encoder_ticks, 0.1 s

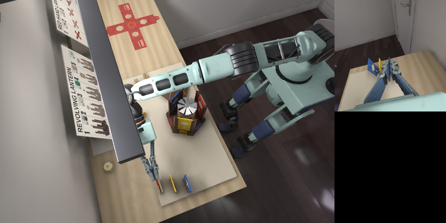R joints -6 71 -27 38 -102 -89 -108, 723 200 190, 0 80 -60, 100 0 0, 2. Torso joints 405. Base. Camera 692 307 893, -12 -40 -91, -94 34 -3
1977,2853,1746,2482,889,1036,815,2,405,0,0,2048

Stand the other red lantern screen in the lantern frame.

2000,2798,1734,2540,875,994,787,0,405,0,0,2048
